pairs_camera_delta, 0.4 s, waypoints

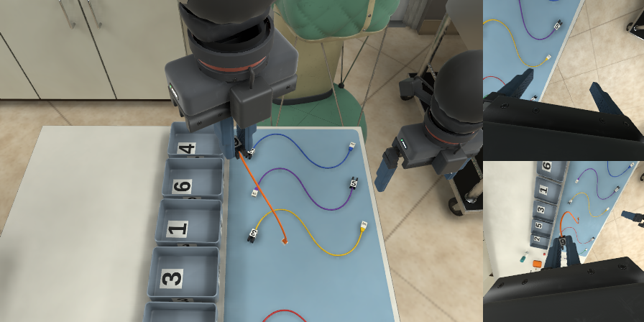R -6 -21 444, 2 57 82, 88 -39 26, 11. L 288 27 663, 1 57 82, 98 -16 10, 110. Camera 726, -1 -57 -82

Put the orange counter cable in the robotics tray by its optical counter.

R: position x=-114 y=-95 z=+67 rotation rx=+0.2 ry=-2.8 rz=-4.1 grip=-11 | L: position x=+0 y=-1 z=+0 rotation rx=-0.1 ry=+0.0 rz=+0.0
